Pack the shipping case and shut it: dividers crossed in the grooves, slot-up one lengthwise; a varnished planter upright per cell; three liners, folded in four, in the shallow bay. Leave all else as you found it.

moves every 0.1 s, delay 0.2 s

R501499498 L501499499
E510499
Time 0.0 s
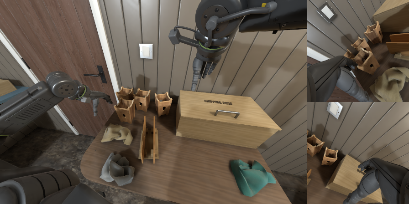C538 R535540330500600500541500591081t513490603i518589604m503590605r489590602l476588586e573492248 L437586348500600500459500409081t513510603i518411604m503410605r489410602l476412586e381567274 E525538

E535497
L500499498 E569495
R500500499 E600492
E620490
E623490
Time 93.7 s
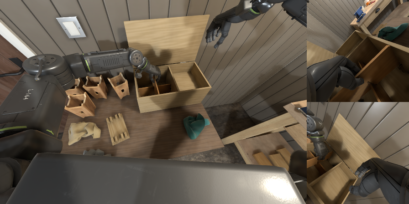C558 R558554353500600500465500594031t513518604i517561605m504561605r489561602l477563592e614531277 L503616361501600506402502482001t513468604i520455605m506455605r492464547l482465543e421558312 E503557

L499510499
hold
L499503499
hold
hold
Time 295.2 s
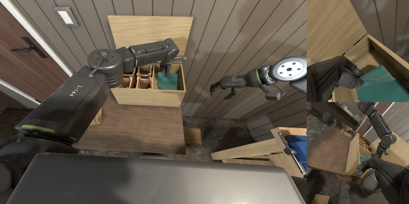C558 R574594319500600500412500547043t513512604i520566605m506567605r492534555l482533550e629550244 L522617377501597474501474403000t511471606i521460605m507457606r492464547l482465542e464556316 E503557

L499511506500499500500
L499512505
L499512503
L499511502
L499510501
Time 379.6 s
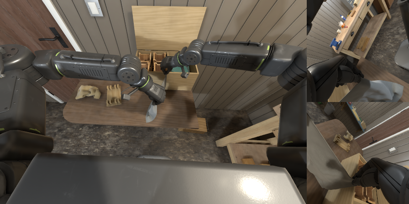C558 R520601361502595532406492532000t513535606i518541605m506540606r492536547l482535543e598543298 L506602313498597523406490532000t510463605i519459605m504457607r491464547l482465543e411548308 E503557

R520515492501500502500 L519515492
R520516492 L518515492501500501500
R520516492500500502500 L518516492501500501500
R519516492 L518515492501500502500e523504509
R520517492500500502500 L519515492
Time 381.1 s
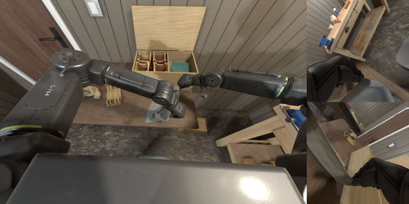C558 R543621353495594534406484531000t513535606i518541605m506540606r492536547l482535543e614555282 L527621306491596525407483532000t510463605i519459605m504457607r491464547l482465543e439557317 E503557

R507506496 L506505497
R504504497t501523491 L504504497500500501500
R503502498501500500500
hold
L500500499
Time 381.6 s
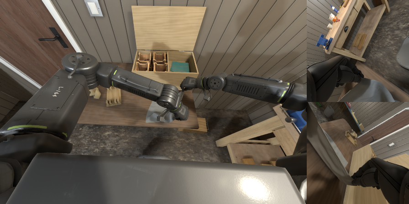C558 R547624352494594535406483531000t514535606i522539605m506540606r492536547l482535543e615557279 L530623305490596525407482532000t510463605i519459605m504457607r491464547l482465543e443559317 E503557

hold
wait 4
R497499499 L498499499
hold
hold
hold
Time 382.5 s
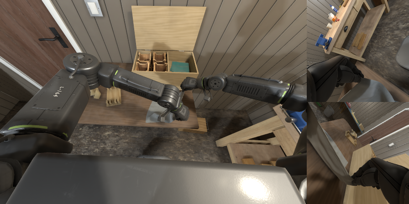C558 R546624352494594535406483531000t514535606i522539605m506540606r492536547l482535543e616557279 L530624305490596525407482532000t510463605i519459605m504457607r491464547l482465543e443559317 E503557

hold
R498499499 L497500499500500499500
R496499499 L496500500
R494500500500500498500 L494500500500500498500
R492500501499499497500 L492500501500500497500
R489500502499499496500 L489500501499500496500
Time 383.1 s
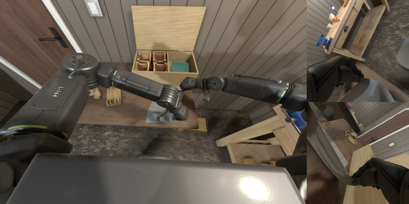C558 R546624352495594535406483531000t514535606i522539605m506540606r492536547l482535543e615557280 L530624305491596525407483532000t510463605i519459605m504457607r491464547l482465543e442559317 E503557

R487500503499499495500 L487501502499500495500
R484500503499498494500e486493518 L485501503498500495500
R482501504499498494500e484493519 L483502503498500494500
R479501505499497493500e481492522 L481502504498500493500
R477502505499497492500e478495523 L478503504497500492500
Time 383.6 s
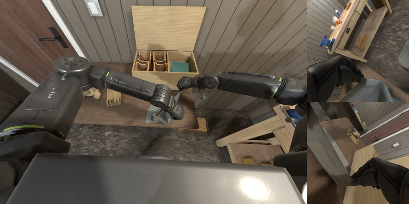C558 R541624354500594533405490529000t514535606i522540605m506540606r492536547l482535543e611555286 L525624307497597523406490532000t510463605i519459605m504457607r491464547l482465543e434561316 E503557

R475503506499496490500 L477504505497501492500
R475503506499496490500 L476504506497500492500
R474506506500496490500 L475506505497500492500
R474506506500496490500 L475507505497500492500
R474507506500496490500 L475508505497500491500
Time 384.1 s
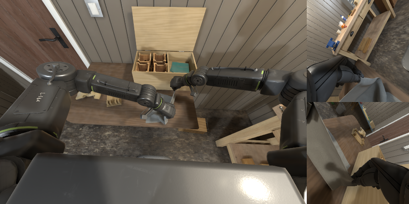C558 R531627357512594532403504523000t514535606i522540605m506540606r492536547l482535543e602554295 L515627309510598519405503532000t510463605i519459605m504457607r491464547l482465543e420564311 E503557

R474507506500496490500 L476509505498500491500
R475509506500496490500 L477509505498500492500
R476509506500496490500e466499519 L477510505498500492500
R477510506500496491500 L478511505497500492500
R477511506500496491500 L478512505497500492500
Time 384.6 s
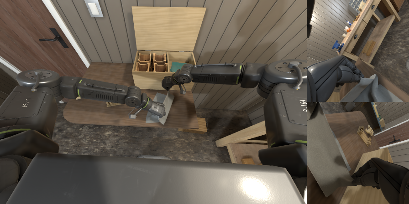C558 R522630359522592532403517518000t514535606i522540605m506540606r492536547l482535543e589554303 L507630311521597516407515532000t510463605i519459605m504457607r491464547l482465543e408566305 E503557

R478512505500496491500 L479513504497500493500
R479513504500496491500 L481514504498500493500
R482514504501496493500 L483516503498500494500
R484516504501497494500 L485517502499500495500
R487517503501498495500 L488517502499500496500
